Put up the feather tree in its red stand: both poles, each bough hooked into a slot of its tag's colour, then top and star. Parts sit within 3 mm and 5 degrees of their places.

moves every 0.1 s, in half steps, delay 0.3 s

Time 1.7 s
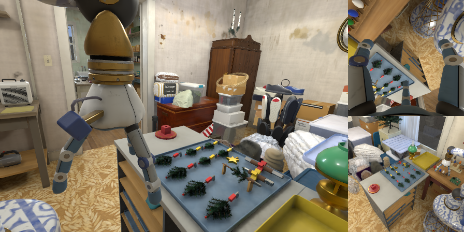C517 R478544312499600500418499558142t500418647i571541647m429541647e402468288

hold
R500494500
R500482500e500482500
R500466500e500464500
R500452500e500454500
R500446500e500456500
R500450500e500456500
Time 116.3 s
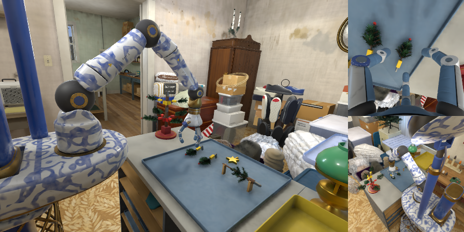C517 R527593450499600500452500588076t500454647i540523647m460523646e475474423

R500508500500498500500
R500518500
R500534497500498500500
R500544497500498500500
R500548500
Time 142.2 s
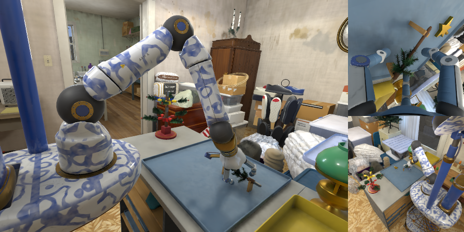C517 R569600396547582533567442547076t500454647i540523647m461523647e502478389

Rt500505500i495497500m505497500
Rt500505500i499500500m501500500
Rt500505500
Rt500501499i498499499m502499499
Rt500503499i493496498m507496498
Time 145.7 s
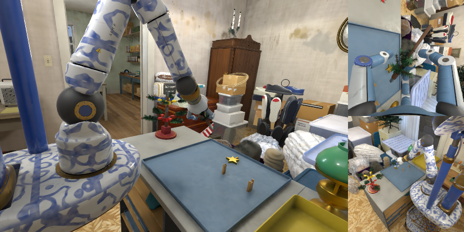C517 R535552445540558571582443500062t500461647i534519646m465519647e467451378

R437436587533496518500
R438438586534496520500
R437438587533496523500
R437436587533496523500e487500519
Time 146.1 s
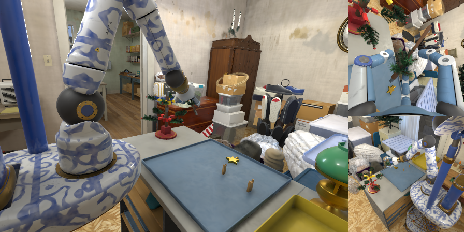C517 R521539464533544583589456488062t500461647i534519646m465519647e461449377

R437436587533496523500
R437438587531494522500t500506499i497497500
R440438585529494524500
R442438581529494524500
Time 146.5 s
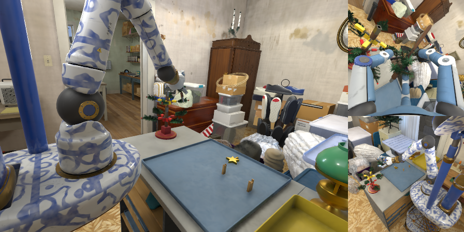C517 R508525482526528592595474481062t500461647i534519646m465519647e458448379

R454454562523496518500
R470470541516498513500
R486484518509498506500
hold
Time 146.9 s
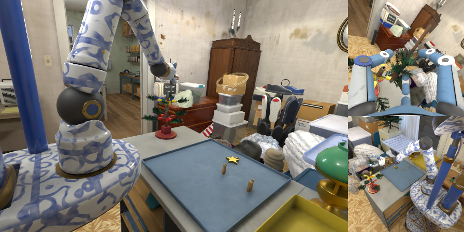C517 R495511500519512598598495482063t500461647i534519647m465519647e458450385

hold
R500500500i498496499
hold
R501508504
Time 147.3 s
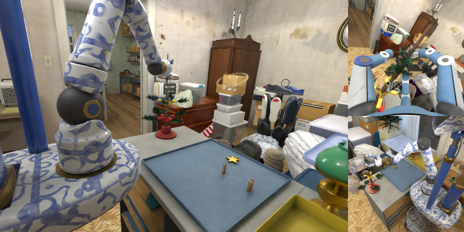C517 R490507506517505598599502483063t500461647i534519647m465519647e458451387

R503518508
R504532512501498502500
R505542514
R505538514503498500500
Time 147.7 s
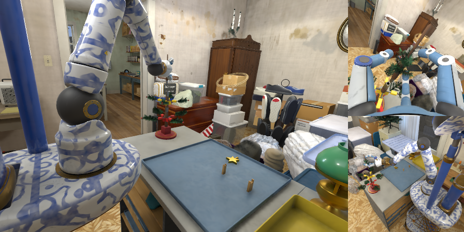C517 R491508506517505598599501483063t500460647i534519647m466519647e458451387

R504524509
R501510504
R500504500
hold
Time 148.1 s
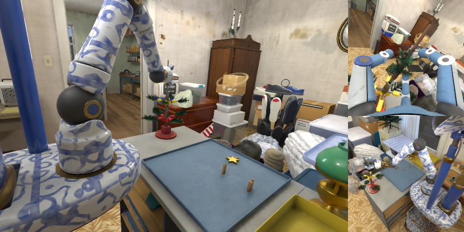C517 R491515509516504599599502484063t500460647i534519647m466519647e462454393

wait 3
R500500500
R500502500
R501504502
R501504502
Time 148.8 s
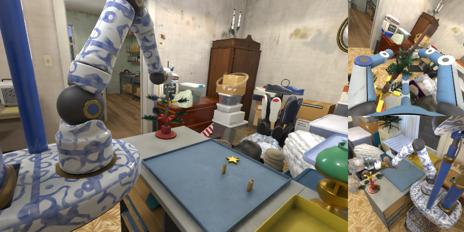C517 R492517510516504599599502484063t500460647i534519647m466519647e463455395

R501504502
R501504502
R501504502
R500504500
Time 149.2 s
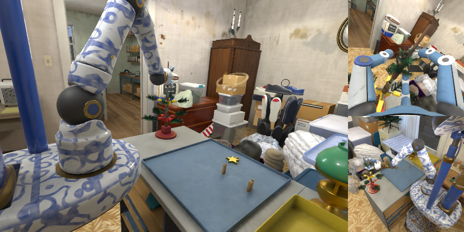C517 R492517510516504599599502484063t500460647i534519647m466519647e464456395

R499506498
R499508498
R500510500
R500510500
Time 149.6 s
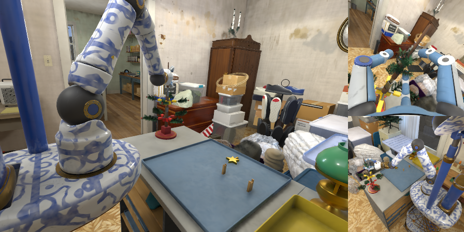C517 R492518510516504599599502484063t500460647i534519647m466519647e464456396

R502510499501500502500
R502510499
R500512500
R500512500
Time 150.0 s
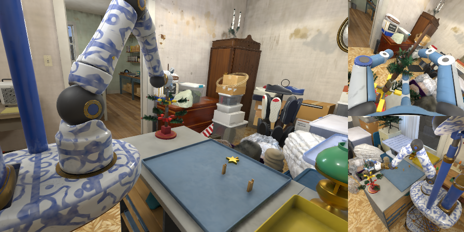C517 R492520510516504599599502484063t500460647i534519647m466519647e465457397

R500510500
R500510500
R499510498
hold
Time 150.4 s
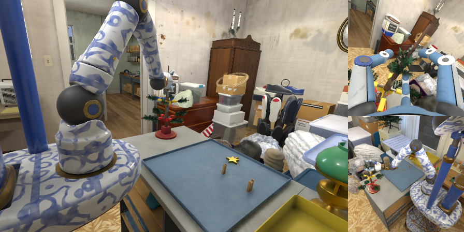C517 R492523510516504599599503484063t500460647i534519647m466519647e466458399

R500502500
hold
hold
Rt500505499i498498499m503497499
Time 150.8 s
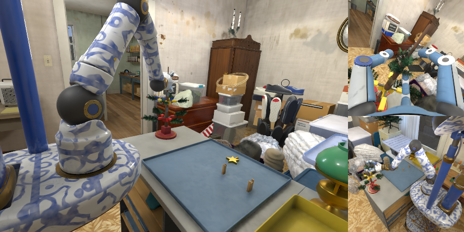C517 R492524510516503599599503484063t500460647i534519647m466519647e467459400

Rt500502500i499499500m501499500
Rt500499500i501500500m499500500
Rt500499500i501501500m498500500
Rt500498500i502501500m498501500
Rt500498500i502501500m497501500
Rt500495500i505503500m495503500
Ri504503500
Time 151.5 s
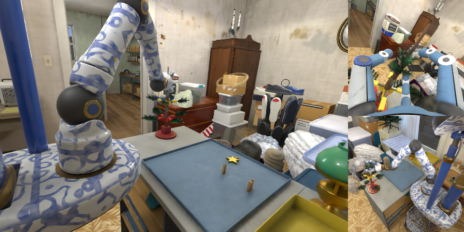C517 R492524510516504599599503484065t500459647i536519647m465519647e467459400

hold
hold
Ri500501500m500501500
hold
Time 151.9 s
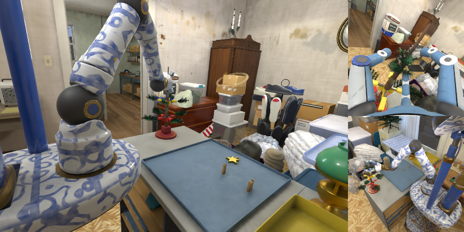C517 R492525510516504599599503484074t500455647i539521647m461522647e467459400

hold
R498500487t500495500i505503500m495503500
R496498471t500492500i507504500m493504500
R494496447
R497498431496502498500t500504500i496498500m504498500
R514512424481508491500t500512500i490494500m510494500
R538524429467516484500
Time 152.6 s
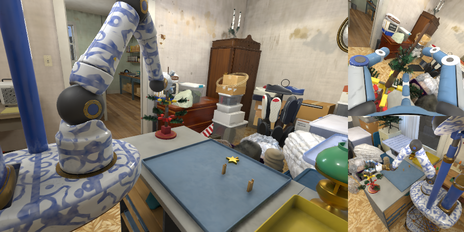C517 R491525507516504599599503484084t500450647i543525647m457525647e466458398

R567542432450520474500t500502500i497498500m503498500
R588554437438522468500t500505499i492496499m508496499
R596560439431520468500t500501500i499500500m501500500
R596564442429514472500t500506499i495497499m505497499
